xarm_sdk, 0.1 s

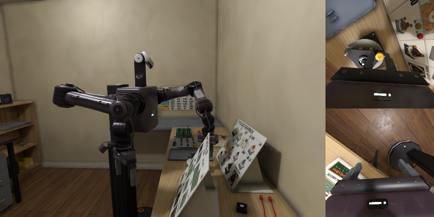R 162 -465 145, 0 0 -100, -84 55 0, 110. L 469 -36 100, 0 0 -100, 93 -37 0, 31. Base. Camera 536 -1143 545, -28 95 -15, 96 28 -3
right.set_servo_cartesian([161.6, -465.5, 145.5, 179.9, 0.2, -123.3])
right.set_gripper_position(850)
left.set_servo_cartesian([468.5, -36.2, 100.3, 180.0, 0.1, 68.5])
left.set_gripper_position(239)
base.move(0.0, 0.0, 0.0)

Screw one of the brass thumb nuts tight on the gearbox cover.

right.set_servo_cartesian([161.5, -465.5, 145.3, 179.9, 0.1, -123.2])
left.set_servo_cartesian([468.9, -36.2, 100.6, 180.0, 0.0, 97.1])
